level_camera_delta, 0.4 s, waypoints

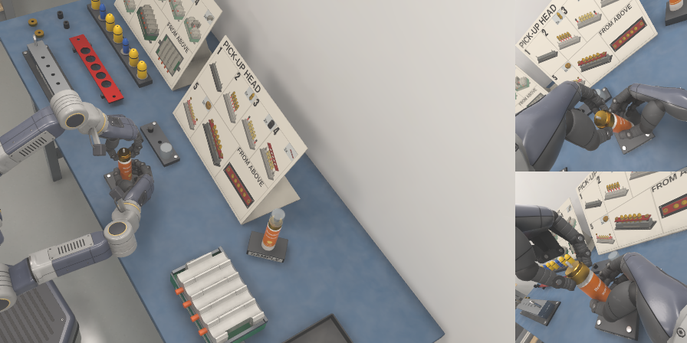R -160 1330 898, -53 29 79, 83 0 56, 28, tips 15 25 124, 21 68 125, 5 69 125, -12 68 122, -28 65 109. L -162 1271 901, -1 100 0, -87 -1 -48, 25, tips 16 -26 124, 24 -66 125, 7 -65 125, -10 -40 58, -21 -40 53. Base. Camera 2268, 12 82 57, 99 -14 0

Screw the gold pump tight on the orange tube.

R500500500500500500485t500520494i500489497m500493498r500497500l500500500 L501502499500600500485t503464485i498519493m499517492r500499499l500499498 B500500500
